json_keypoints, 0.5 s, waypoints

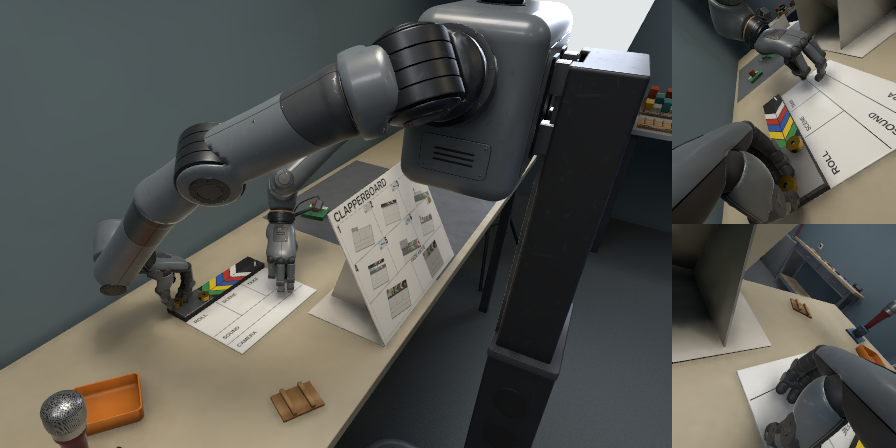R 427 -14 20, 0 0 -100, -50 87 0, 34, tips 17 22 124, 26 72 125, 6 72 124, -13 40 66. L 576 190 35, 0 0 -100, 0 100 0, 15, tips 17 -30 123, 25 -62 125, 6 -62 124, -14 -43 56. Base. Camera -114 779 711, 41 -77 -49, -87 -49 4
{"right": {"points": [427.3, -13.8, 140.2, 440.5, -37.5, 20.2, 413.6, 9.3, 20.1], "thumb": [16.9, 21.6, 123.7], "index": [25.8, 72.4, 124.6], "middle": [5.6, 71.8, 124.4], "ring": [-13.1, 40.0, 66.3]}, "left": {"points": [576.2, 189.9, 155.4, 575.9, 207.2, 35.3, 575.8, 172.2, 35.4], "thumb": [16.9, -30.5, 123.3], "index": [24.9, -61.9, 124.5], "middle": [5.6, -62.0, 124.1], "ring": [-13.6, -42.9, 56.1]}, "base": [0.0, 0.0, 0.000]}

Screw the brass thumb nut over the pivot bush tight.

{"right": {"points": [427.5, -16.1, 134.1, 439.8, -38.9, 13.9, 413.2, 7.4, 14.3], "thumb": [16.8, 22.1, 123.8], "index": [25.7, 72.1, 125.0], "middle": [5.6, 72.4, 124.4], "ring": [-13.2, 40.0, 66.5]}, "left": {"points": [578.5, 186.6, 155.4, 574.5, 206.9, 35.5, 580.3, 167.9, 35.2], "thumb": [17.2, -27.5, 123.3], "index": [24.9, -64.7, 124.7], "middle": [5.6, -64.7, 124.3], "ring": [-13.4, -42.1, 56.7]}}
